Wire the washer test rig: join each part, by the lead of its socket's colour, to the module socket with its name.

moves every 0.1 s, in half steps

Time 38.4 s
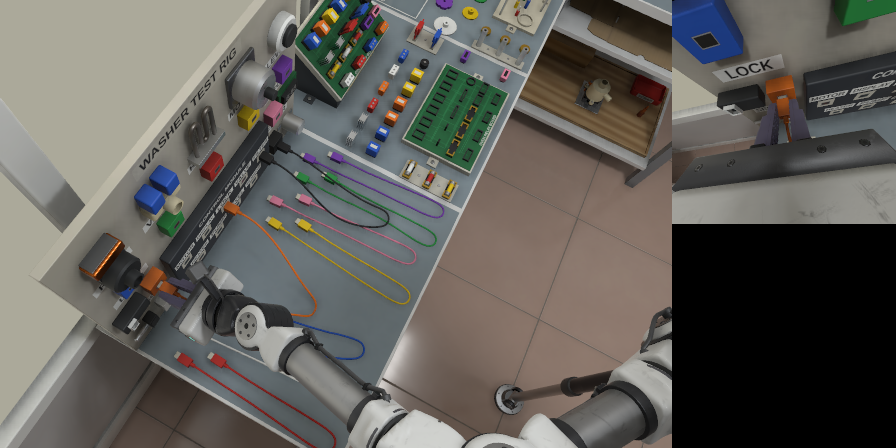C567 R451728313427557537545499589016e559656242

R480498509
R480498509
hold
hold
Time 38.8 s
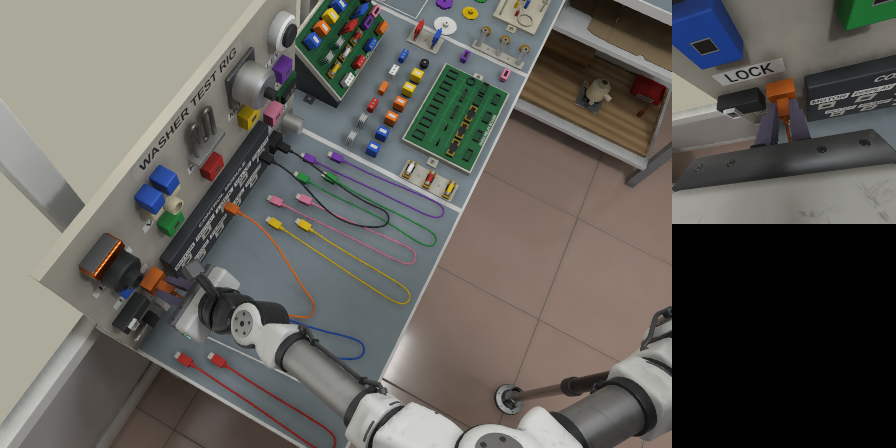C567 R450728313427558537545499589016e558655244

hold
R495498503
R502498499
R504498498
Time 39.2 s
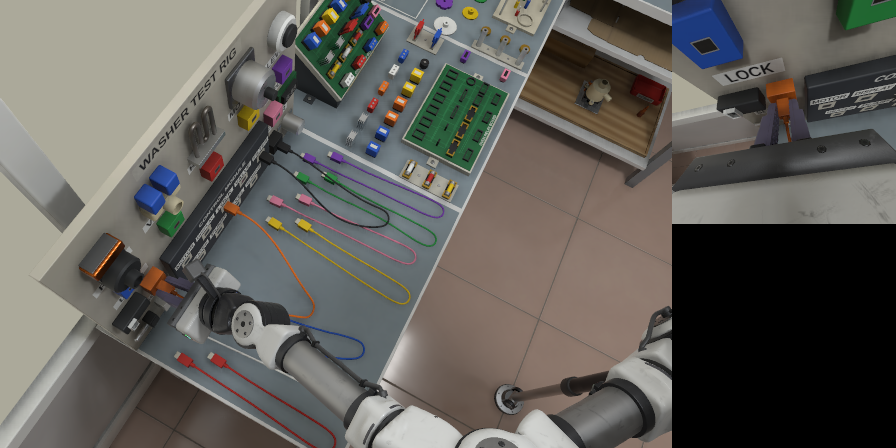C567 R450728313427557537545500589016e558656243

hold
hold
R502498499
hold
hold
R502498499
R500500500
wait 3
R500500500500500500510
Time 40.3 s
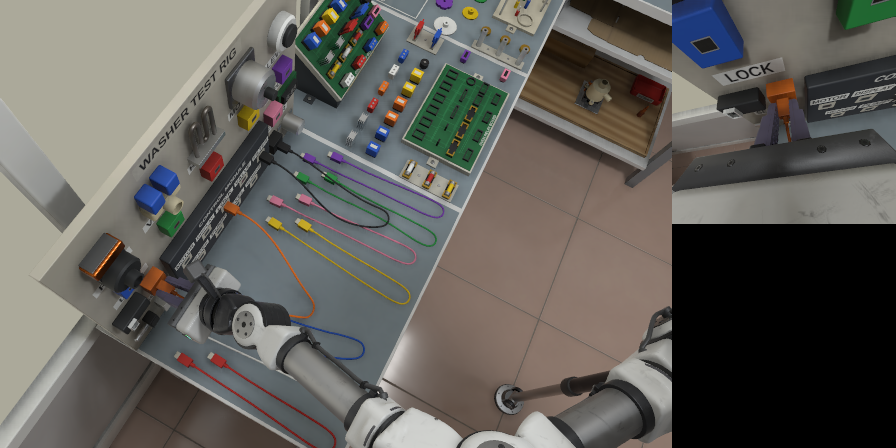C567 R450728313426557537545499589016e558657243

hold
hold
hold
hold
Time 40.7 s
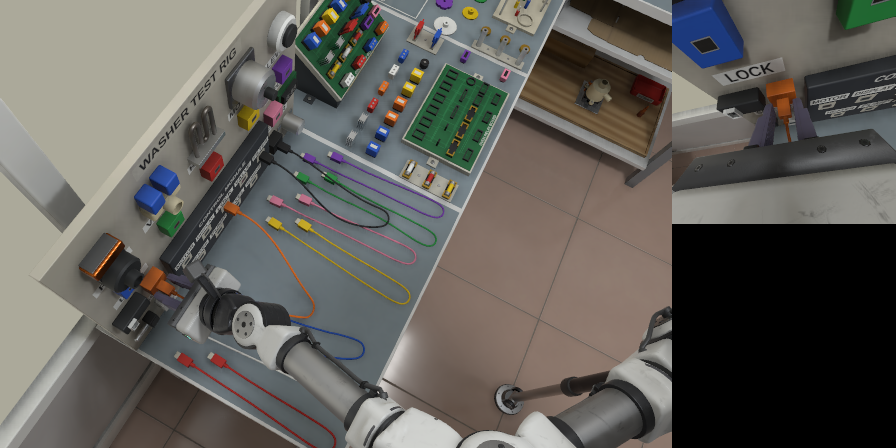C567 R450728313426557537545499589026e558657243

hold
R507496497
R533488485500496500500
R562476471500492500500
R584468472500492500500
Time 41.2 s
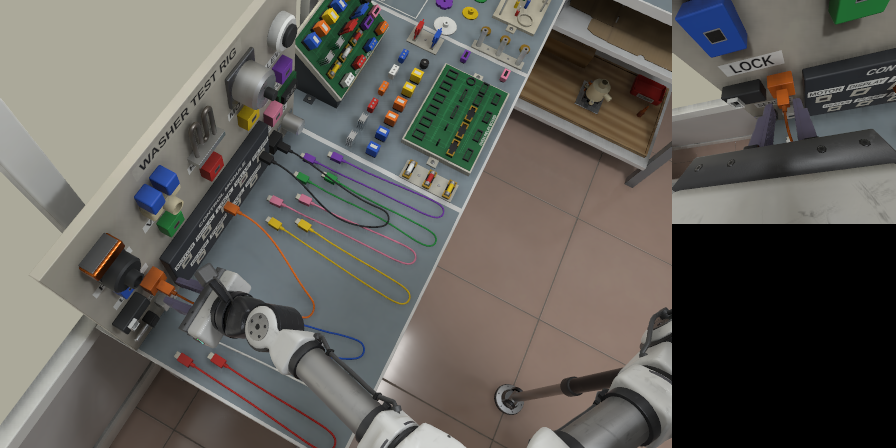C567 R456726310426557535542500591026e562657236

R593470487500494500500
R593482520
R592494550500502500500
R589500567500506500500
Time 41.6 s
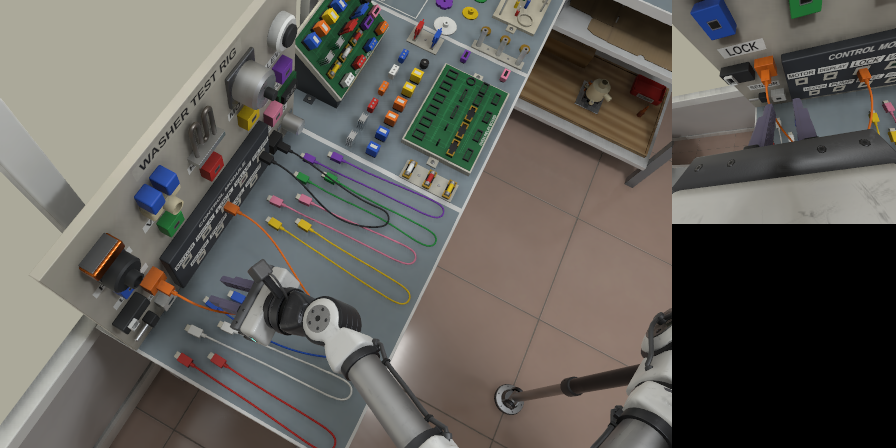C567 R475721312425557533540500592026e570657226

R588502571499506498500
R588502570499506498500
R588500570500506500500
R586502570502506499500
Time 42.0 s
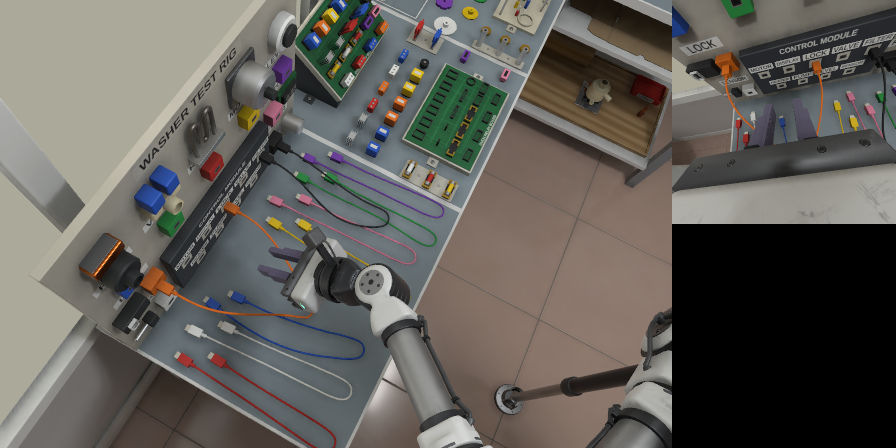C567 R494722326426557536544500590026e569659226

R584506571
R578516574500504500500
R570530575500504500500
R555546576500504500500
